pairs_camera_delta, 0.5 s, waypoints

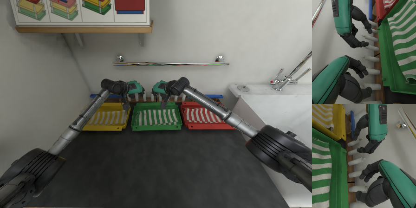R 24 -48 641, 9 34 94, -83 -50 26, 30, tips 15 25 124, 24 69 126, 6 69 125, -10 40 66, -21 39 60. L -119 -51 648, -15 28 95, -86 43 -26, 30, tips 15 -24 124, 23 -69 126, 7 -69 126, -10 -40 66, -22 -39 60. Base. Head 0 33. Camera 511, 0 -73 -69

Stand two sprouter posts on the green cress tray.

R: position x=+4 y=-20 z=+22 rotation rx=+15.0 ry=-10.9 rz=-29.8 thumb thumb_x=+0 thumb_y=+0 thumb_z=+0 index index_x=+0 index_y=+0 index_z=+0 middle middle_x=+0 middle_y=+0 middle_z=+0 ring ring_x=+0 ring_y=+0 ring_z=+0 little little_x=+1 little_y=+0 little_z=-1 | L: position x=+33 y=-15 z=+20 rotation rx=+11.3 ry=+12.2 rz=+24.9 grip=+1 thumb thumb_x=+0 thumb_y=+0 thumb_z=+0 middle middle_x=+0 middle_y=+0 middle_z=+0 ring ring_x=+0 ring_y=+1 ring_z=-1 little little_x=+0 little_y=-1 little_z=-1 | base forward=+0 left=+0 turn_left=+0.0
